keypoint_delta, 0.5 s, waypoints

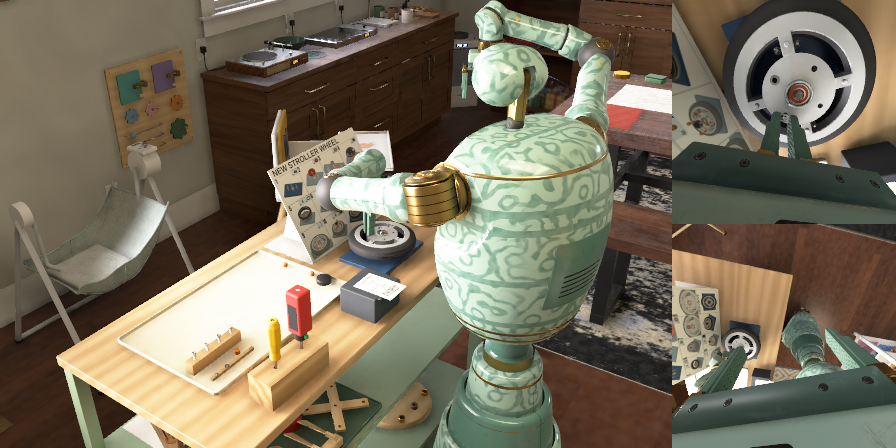R 405 601 1863, 0 100 0, 98 0 -21, 110. L 68 965 1752, -1 100 0, 41 0 -91, 11. Base. Camera 1050, -1 47 88, 100 3 0

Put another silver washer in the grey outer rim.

R500500499 L500503499497501506501501497 B500500500
